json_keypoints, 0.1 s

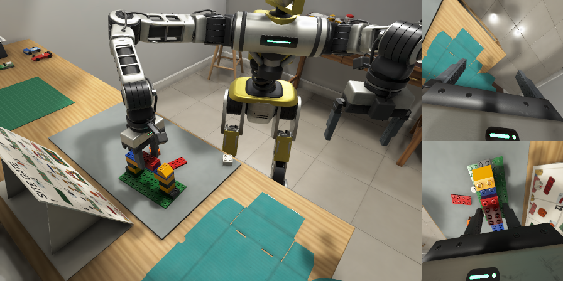R 481 -342 116, 0 0 -100, 89 -45 0, 43. L 499 157 286, 0 0 -100, 0 100 0, 110. Base. Camera 991 -116 661, -75 -7 -66, -13 99 3
{"right": {"points": [480.9, -341.9, 235.8, 452.2, -328.0, 115.8, 509.0, -356.5, 115.7]}, "left": {"points": [499.3, 156.9, 406.3, 499.3, 221.9, 286.3, 499.4, 91.9, 286.3]}, "base": [0.0, 0.0, 0.000]}

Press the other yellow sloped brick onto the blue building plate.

{"right": {"points": [480.9, -341.9, 235.7, 452.1, -328.1, 115.8, 508.9, -356.5, 115.6]}, "left": {"points": [499.3, 157.0, 406.0, 499.3, 222.0, 286.0, 499.4, 92.0, 286.0]}}
